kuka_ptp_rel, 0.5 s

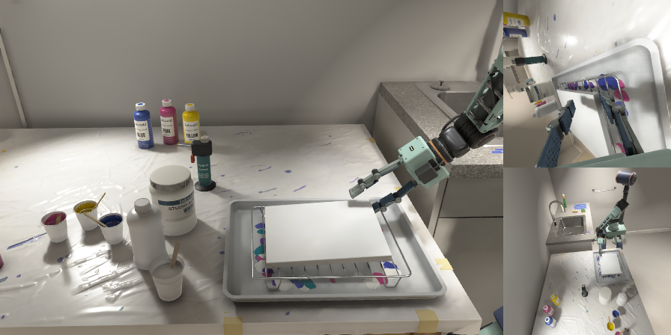R joints -5 38 -57 139 -60 -62 -51, 457 -237 83, 74 -5 -67, -67 1 -74, 57. Torso joints 258. Camera 740 607 652, -1 -87 -49, -100 2 -1

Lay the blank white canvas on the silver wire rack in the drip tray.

PTP_REL {A1 -5.06, A2 -3.18, A3 -3.27, A4 -4.27, A5 -14.81, A6 11.53, A7 13.85}
GRIP(61.1)
